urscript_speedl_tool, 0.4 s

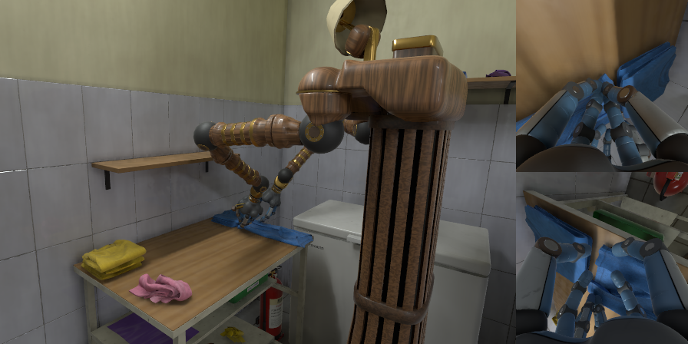R 17 542 1649, -50 86 14, 31 33 -89, 54, tips 0 -37 178, 37 -1 179, 0 36 179, -37 -1 179. L -63 545 1528, -30 85 43, -94 -34 1, 0, tips 0 9 181, 12 1 181, -2 -9 183, -12 1 184. Base. Camera 592, 0 17 98, 100 -3 0

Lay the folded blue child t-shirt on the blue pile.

speedl(in_tool([-0.009, -0.009, 0.003, 0.00, 0.00, 0.04]), a=5) # right
rq_move(185) # right
set_thumb([0.000, 0.003, 0.000]) # right
set_index([-0.002, 0.001, 0.000]) # right
set_middle([0.000, 0.000, 0.000]) # right
set_ring([0.003, 0.001, 0.001]) # right
speedl(in_tool([0.000, 0.000, 0.000, 0.00, 0.00, 0.00]), a=5) # left
rq_move(255) # left
set_thumb([0.000, 0.000, 0.000]) # left
set_index([0.000, 0.000, 0.000]) # left
set_middle([0.000, 0.000, 0.000]) # left
set_ring([0.000, 0.000, 0.000]) # left
set_base([0.000, 0.000, 0.000])
